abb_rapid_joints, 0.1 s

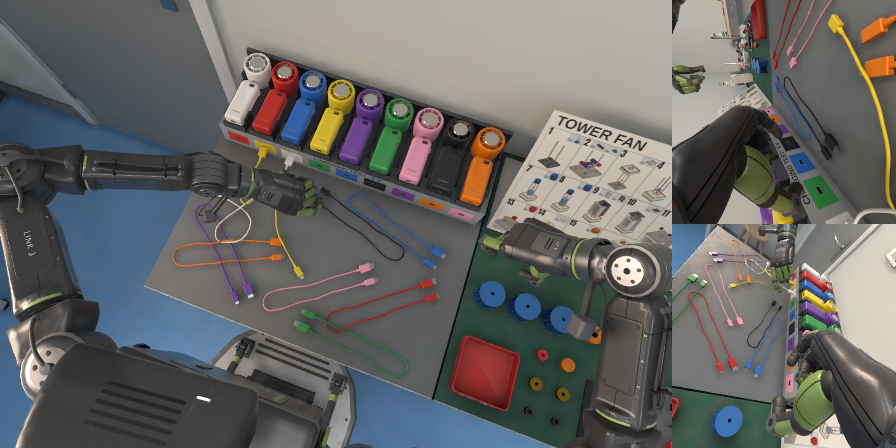R joints 85 72 -60 91 119 -92 -48, 429 -351 220, 0 0 -100, 28 96 0, 26, tips 16 19 106, 16 75 108, 6 44 74, -10 40 66, -21 39 60. L joints 95 49 -106 115 85 -20 -61, 489 50 90, 70 -25 -67, 36 93 4, 42, tips 15 -8 118, 15 -87 121, 7 -43 74, -10 -40 66, -21 -39 59. Torso joints 333. Base. Camera 167 -133 951, 30 10 -95, 35 -94 1
T_ROB_R: MoveAbsJ [84.8,72.3,-59.7,90.8,118.6,-91.8,-48.5], vmax, fine, tool0;
T_ROB_R: g_MoveTo 26.1;
T_ROB_R: Set_thumb [16.1,18.5,106.4];
T_ROB_R: Set_index [16.1,75.4,108.0];
T_ROB_R: Set_middle [6.4,43.9,73.9];
T_ROB_R: Set_ring [-9.7,40.2,66.0];
T_ROB_R: Set_little [-21.4,38.7,59.8];
T_ROB_L: MoveAbsJ [94.6,48.7,-106.4,115.0,85.3,-20.4,-61.3], vmax, fine, tool0;
T_ROB_L: g_MoveTo 41.8;
T_ROB_L: Set_thumb [15.1,-8.5,117.9];
T_ROB_L: Set_index [14.5,-87.5,121.3];
T_ROB_L: Set_middle [6.7,-43.1,74.2];
T_ROB_L: Set_ring [-9.8,-40.1,65.7];
T_ROB_L: Set_little [-21.0,-38.8,59.3];
Set_torso [333.1];
Set_base [0.0,0.0,0.0];

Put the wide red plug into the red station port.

T_ROB_R: MoveAbsJ [84.4,72.5,-59.8,91.0,118.6,-91.3,-48.8], vmax, fine, tool0;
T_ROB_R: Set_thumb [16.0,18.4,106.4];
T_ROB_R: Set_index [16.0,75.5,108.0];
T_ROB_R: Set_middle [6.4,43.8,73.2];
T_ROB_R: Set_ring [-9.7,40.3,66.1];
T_ROB_R: Set_little [-21.2,38.6,59.8];
T_ROB_L: MoveAbsJ [94.3,39.4,-104.9,112.2,88.0,-22.0,-62.9], vmax, fine, tool0;
T_ROB_L: g_MoveTo 48.8;
T_ROB_L: Set_thumb [15.9,-3.4,124.2];
T_ROB_L: Set_index [14.7,-91.3,125.3];
T_ROB_L: Set_middle [6.7,-43.2,74.3];
T_ROB_L: Set_ring [-9.9,-40.2,65.3];
T_ROB_L: Set_little [-20.7,-38.8,59.3];
Set_torso [336.6];
